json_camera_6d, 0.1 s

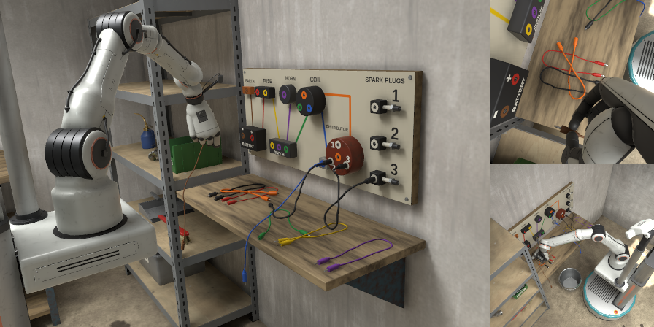R -130 -96 1741, 2 41 91, 34 85 -39, 0, tips 23 53 155, 26 78 158, 9 64 89, -14 61 80, -31 59 72. Base. Camera 1315, -7 -96 -26
{"arm": {"position": [-0.130, -0.096, 1.741], "rotation": [0.939, -0.320, 0.124, 0.342, 0.854, -0.392], "gripper": 0.000, "thumb": [0.023, 0.053, 0.155], "index": [0.026, 0.078, 0.158], "middle": [0.009, 0.064, 0.089], "ring": [-0.014, 0.061, 0.080], "little": [-0.031, 0.059, 0.072]}, "base": [0.000, 0.000, 0.000]}

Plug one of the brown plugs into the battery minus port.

{"arm": {"position": [-0.101, -0.093, 1.768], "rotation": [0.943, -0.313, 0.114, 0.332, 0.868, -0.369], "gripper": 0.000, "thumb": [0.026, 0.077, 0.141], "index": [0.032, 0.051, 0.138], "middle": [0.009, 0.064, 0.090], "ring": [-0.014, 0.061, 0.079], "little": [-0.030, 0.059, 0.073]}, "base": [0.000, 0.000, 0.000]}
